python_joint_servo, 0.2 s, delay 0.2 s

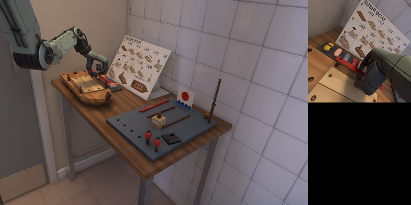R joints -66 16 81 -30 -73 54, 398 496 926, 2 0 -100, 97 25 2, 3, tips 22 40 128, 24 69 130, 8 54 75, -13 52 67. Torso joints 820. Base. Camera 230 -644 1372, 38 80 -46, 92 -37 10
arm.servo_j([-1.151, 0.273, 1.409, -0.532, -1.277, 0.951])
arm.gripper.move(0.003)
arm.move_thumb(0.022, 0.040, 0.128)
arm.move_index(0.024, 0.069, 0.130)
arm.move_middle(0.008, 0.054, 0.075)
arm.move_ring(-0.013, 0.052, 0.067)
torso.move(0.820)
base.move(0.000, 0.000, 0.000)

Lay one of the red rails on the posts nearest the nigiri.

arm.servo_j([-1.151, 0.272, 1.377, -0.537, -1.249, 0.968])
arm.gripper.move(0.000)
arm.move_thumb(0.022, 0.043, 0.127)
arm.move_index(0.025, 0.066, 0.129)
arm.move_middle(0.008, 0.054, 0.076)
